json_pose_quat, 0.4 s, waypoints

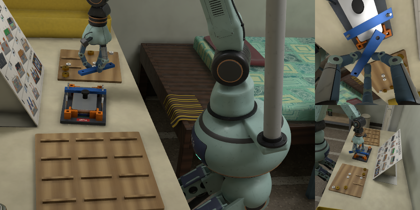R 370 -174 106, 0 -1 -100, 45 -89 1, 26, tips 0 -24 147, 16 10 146, -17 11 145. Base. Camera 607 1414 837, -25 -85 -47, -97 23 11
{"arm": {"position": [0.370, -0.174, 0.106], "rotation": [0.007, 0.973, 0.230, -0.004], "gripper": 0.026, "thumb": [0.000, -0.024, 0.147], "index": [0.016, 0.010, 0.146], "middle": [-0.017, 0.011, 0.145]}, "base": [0.000, 0.000, 0.000]}

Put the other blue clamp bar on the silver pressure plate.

{"arm": {"position": [0.407, -0.069, 0.105], "rotation": [0.003, 1.000, -0.003, 0.002], "gripper": 0.011, "thumb": [0.000, -0.018, 0.145], "index": [0.013, 0.006, 0.144], "middle": [-0.018, 0.008, 0.145]}}
